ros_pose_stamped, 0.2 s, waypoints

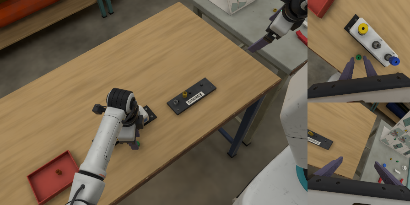R 465 -388 202, 44 -15 -88, 20 -94 26, 128. L 501 170 39, 0 0 -100, 76 -65 0, 36. Base. Camera 126 289 860, 47 -27 -84, -61 -79 -9
right_pose: {position: {x: 0.4655, y: -0.3877, z: 0.2022}, orientation: {x: 0.962, y: 0.130, z: 0.216, w: 0.108}}
right_gripper: {position: 0.1280}
left_pose: {position: {x: 0.5006, y: 0.1698, z: 0.0393}, orientation: {x: 0.909, y: 0.416, z: 0.000, w: 0.001}}
left_gripper: {position: 0.0361}
base: {forward: 0.0000, left: 0.0000, turn_left: 0.000}

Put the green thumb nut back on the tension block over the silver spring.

left_pose: {position: {x: 0.5006, y: 0.1698, z: 0.0273}, orientation: {x: 0.909, y: 0.416, z: 0.000, w: 0.001}}
